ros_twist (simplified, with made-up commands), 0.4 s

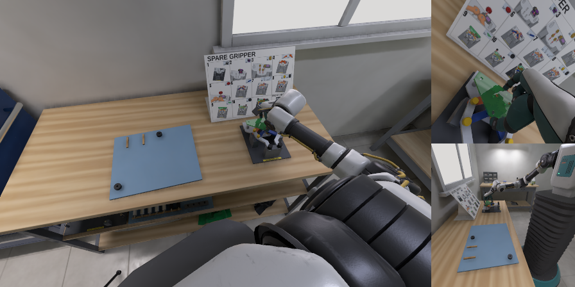R 425 -514 892, -2 -4 -100, 94 -35 0, 40, tips 15 10 124, 15 85 125, 6 45 63, -10 43 56, -22 41 51. Base. Head -31 53. Camera 59 -45 1494, 51 -31 -80, -52 -85 0

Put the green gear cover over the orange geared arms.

twist: {linear: {x: 0.002, y: 0.000, z: -0.022}, angular: {x: 0.01, y: -0.01, z: 0.00}}
gripper: {position: 0.025}
thumb: {thumb_x: 0.000, thumb_y: 0.000, thumb_z: 0.000}
index: {index_x: 0.000, index_y: 0.000, index_z: 0.000}
middle: {middle_x: 0.000, middle_y: 0.000, middle_z: 0.000}
ring: {ring_x: 0.000, ring_y: 0.000, ring_z: 0.000}
little: {little_x: 0.000, little_y: 0.000, little_z: 0.000}
cmd_vel: {linear: {x: 0.000, y: 0.000}, angular: {z: 0.000}}
head: {pan: 0.00, tilt: 0.00}
